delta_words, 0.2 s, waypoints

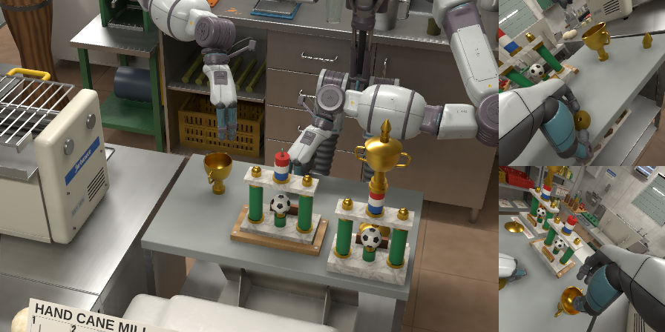R -58 1068 1657, -1 100 0, 7 0 -100, 38, tips 21 28 153, 34 87 155, 9 87 154. L 149 1272 1695, 0 100 0, 58 0 81, 30, tips 24 -23 134, 24 -93 136, 9 -54 92. Base. Camera 1273, 0 58 81, 100 0 0

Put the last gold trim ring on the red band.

R right 0 close 1t500500500i500500500m500500500 L right 1 down 2 away 1 tipaway 0 open 1t500500500i501499500m500500500 B500500500
